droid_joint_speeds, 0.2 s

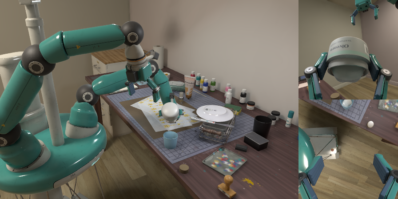R joints -42 42 54 -4 88 -47, 458 121 1111, 0 25 -97, 100 0 0, 95. L joints 49 51 97 72 114 15, 450 329 957, 35 -79 50, -88 -47 -12, 74. Torso joints 478. Camera 910 -496 1443, -52 75 -41, 82 57 -1

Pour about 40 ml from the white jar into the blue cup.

[0.00, 0.00, 0.01, 0.00, 0.00, 0.00, 0.01, 0.03, -0.04, 0.08, 0.10, -0.07, 0.26, 0.33, 0.000]
